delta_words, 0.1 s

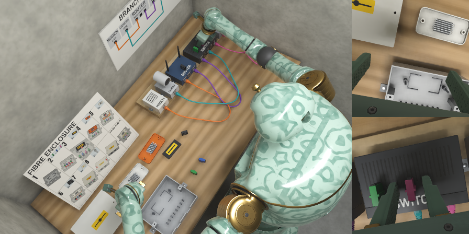R -10 1202 1007, -28 94 20, 57 -1 82, 34. L -300 1145 230, -22 96 16, 58 0 81, 110. Base. Camera 1303, -10 89 44, 99 11 0

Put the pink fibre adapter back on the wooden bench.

R right 0 tipaway 0 close 25 L right 0 B500500500
